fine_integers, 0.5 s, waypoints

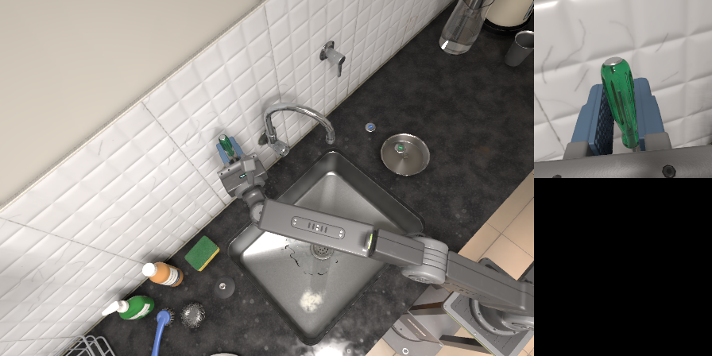R 683 244 1249, 96 -26 14, -26 -97 1, 21. Camera 290 356 1914, 37 -17 -91, -67 -73 -14
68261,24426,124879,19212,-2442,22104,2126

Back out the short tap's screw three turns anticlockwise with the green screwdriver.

68341,24037,123601,20169,2018,25921,9
